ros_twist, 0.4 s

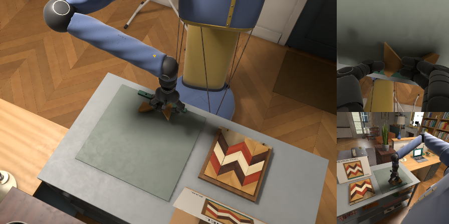R 554 -171 66, 1 0 -100, -8 -100 0, 36, tips 0 -30 158, 15 29 160, -15 27 160. Camera 1303 -52 1411, -48 -7 -88, -18 98 2

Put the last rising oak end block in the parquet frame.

twist: {linear: {x: 0.053, y: 0.256, z: 0.001}, angular: {x: 0.01, y: 0.00, z: -0.69}}
gripper: {position: 0.021}
thumb: {thumb_x: 0.000, thumb_y: 0.000, thumb_z: 0.000}
index: {index_x: 0.000, index_y: 0.000, index_z: 0.000}
middle: {middle_x: 0.000, middle_y: 0.000, middle_z: 0.000}
